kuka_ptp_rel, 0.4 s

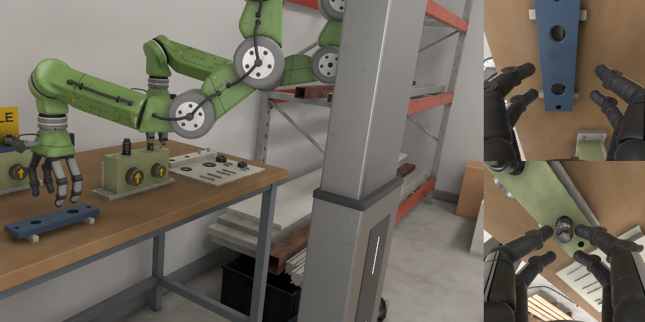R joints -30 3 62 38 134 129 -161, 501 42 138, 0 0 -100, 81 -58 0, 24, tips 18 -20 147, 18 20 147, -18 19 147, -18 -19 146. L joints 31 -6 41 69 132 131 -79, 436 414 68, 0 0 -100, 100 0 0, 70, tips 18 44 147, 18 -42 147, -18 -42 147, -18 43 147. Torso joints 837. Base. Camera -428 957 426, 54 -80 -25, -81 -58 9

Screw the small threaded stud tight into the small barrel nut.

R: PTP_REL {A1 -0.21, A2 0.02, A3 -0.71, A4 1.14, A5 -0.66, A6 1.00, A7 6.49}
R: GRIP(2.1)
R: SET_thumb({thumb_x 0.0, thumb_y 6.7, thumb_z 0.0})
R: SET_index({index_x 0.0, index_y -6.1, index_z -1.0})
R: SET_middle({middle_x 0.0, middle_y -5.0, middle_z 0.2})
R: SET_ring({ring_x 0.0, ring_y 5.1, ring_z 0.4})
L: GRIP(70.3)
